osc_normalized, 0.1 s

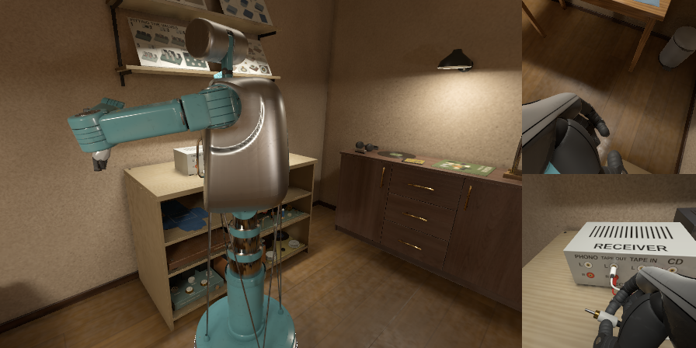R 162 -474 948, 47 47 -75, 51 -83 -20, 2, tips 17 34 107, 18 56 109, 7 45 63. L 534 -8 1026, 39 -62 -68, 1 -74 67, 13, tips 17 -27 106, 18 -67 108, 7 -44 74. Base. Camera -66 937 1276, 0 -96 -29, -100 -1 1

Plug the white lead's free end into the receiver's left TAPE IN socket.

[0.000, -0.029, 0.006, 0.040, 0.006, -0.101, 1.00, 0.000, 0.000, 0.000, 0.000, 0.000, 0.000, 0.000, 0.000, 0.000, 0.000, 0.000, 0.000, 0.000, 0.000, 0.000, 0.72, 0.000, 0.000, 0.000, 0.000, 0.000, 0.000, 0.000, 0.000, 0.000, 0.000, 0.000, 0.000]
